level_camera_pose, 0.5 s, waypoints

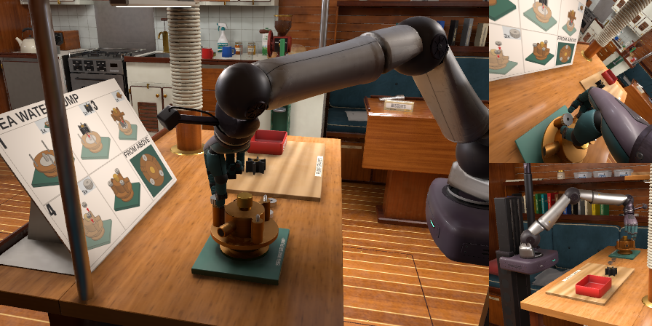R -47 317 665, 0 100 -1, -27 1 96, 17, tips 15 24 124, 15 70 125, 7 43 74, -10 40 66, -21 39 60. Base. Camera 432, 0 36 93, 100 -1 0
R488579416500600499473501596017t500500500i500500500m500500500r500500500l500500500 B500500500

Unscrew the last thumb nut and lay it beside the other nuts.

R489580416500600500452500588000t501516497i502487497m500500497r500500497l500500497
